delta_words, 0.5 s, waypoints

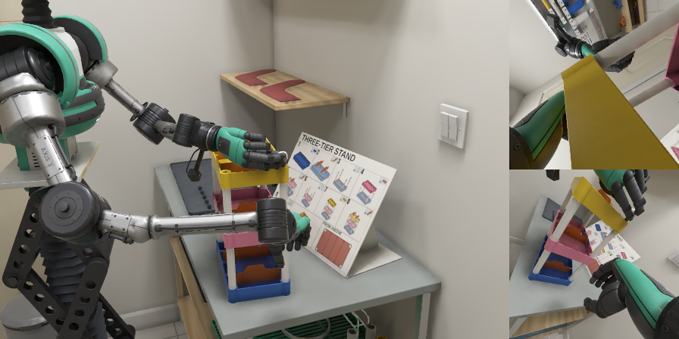R 39 509 880, 7 95 30, 22 -31 93, 29, tips 15 25 124, 21 69 125, 4 69 125, -12 70 122, -28 72 109. L 39 344 1010, 97 16 19, -19 -2 98, 16, tips 14 -30 124, 24 -60 125, 6 -61 125, -10 -42 58, -22 -41 52. Base. Camera 694, -1 34 94, 100 4 0

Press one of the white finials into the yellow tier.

R up 1 tipaway 0 open 1t500500500i500500500m500500500r500500500l500500500 L down 4 tipaway 0 open 8t500504500i500495500m501495501r501500501l500500501 B500500500
